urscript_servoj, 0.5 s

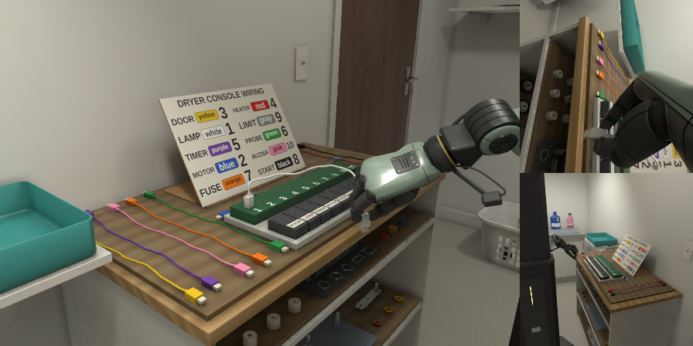R joints 40 -14 115 -30 -55 -9, 340 -358 937, -28 -53 -80, 82 -57 9, 3, tips 19 41 148, 21 71 149, 8 54 76, -14 51 67. Torso joints 786. Base. Camera 1026 -36 1267, -72 -61 -32, -65 76 0
servoj([0.6984, -0.2450, 2.0000, -0.5276, -0.9562, -0.1561])
rq_move(249)
set_thumb([0.019, 0.041, 0.148])
set_index([0.021, 0.071, 0.149])
set_middle([0.008, 0.054, 0.076])
set_ring([-0.014, 0.051, 0.067])
set_torso([0.786])
set_base([0.000, 0.000, 0.0000])

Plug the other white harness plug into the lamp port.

servoj([1.0012, -0.1816, 2.1416, 0.0635, -0.8729, -0.9245])
rq_move(255)
set_thumb([0.025, 0.073, 0.135])
set_index([0.027, 0.041, 0.136])
set_ring([-0.014, 0.052, 0.067])
set_base([0.000, 0.000, -0.0002])
